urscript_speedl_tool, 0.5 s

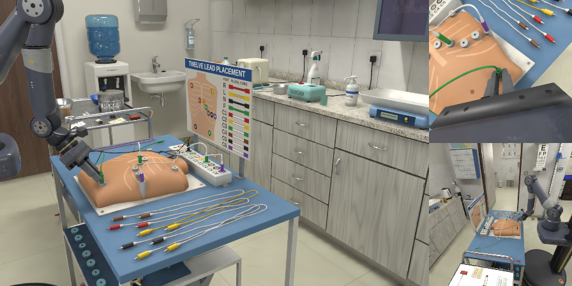R -374 475 1066, 62 78 -1, -1 0 -100, 11. Base. Camera 563, 0 32 95, 100 1 0

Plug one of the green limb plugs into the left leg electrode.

speedl(in_tool([-0.003, -0.001, 0.003, 0.00, 0.00, 0.00]), a=5)
rq_move(255)
set_base([0.000, 0.000, 0.000])
